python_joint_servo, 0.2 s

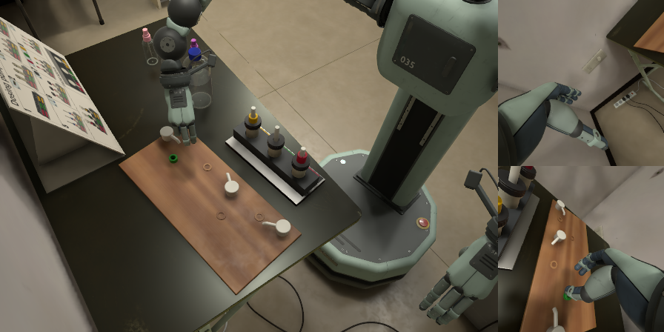R joints 127 53 33 89 25 -32 -97, 536 -301 101, -1 -1 -100, 57 82 -1, 31, tips 12 17 105, 20 61 105, 5 61 105, -9 34 55. L joints 151 55 43 119 60 1 -32, 486 281 216, 0 0 -100, -100 0 0, 81, tips 13 10 103, 18 -89 104, 3 -89 105, -11 -90 102. Torso joints 631. Base. Camera 845 209 827, -39 -40 -83, -73 69 1
right.servo_j([2.218, 0.924, 0.582, 1.554, 0.444, -0.562, -1.685])
right.gripper.move(0.031)
right.move_thumb(0.012, 0.017, 0.105)
right.move_index(0.020, 0.061, 0.105)
right.move_middle(0.005, 0.061, 0.105)
right.move_ring(-0.009, 0.034, 0.055)
left.servo_j([2.639, 0.961, 0.750, 2.084, 1.049, 0.013, -0.550])
left.gripper.move(0.081)
left.move_thumb(0.013, 0.010, 0.103)
left.move_index(0.018, -0.089, 0.104)
left.move_middle(0.003, -0.089, 0.105)
left.move_ring(-0.011, -0.090, 0.102)
torso.move(0.631)
base.move(0.000, 0.000, 0.000)

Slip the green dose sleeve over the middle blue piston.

right.servo_j([2.042, 0.821, 0.598, 1.293, 0.338, -0.705, -1.729])
right.move_index(0.019, 0.061, 0.106)
right.move_ring(-0.009, 0.034, 0.054)
left.servo_j([2.639, 0.962, 0.750, 2.085, 1.050, 0.013, -0.549])
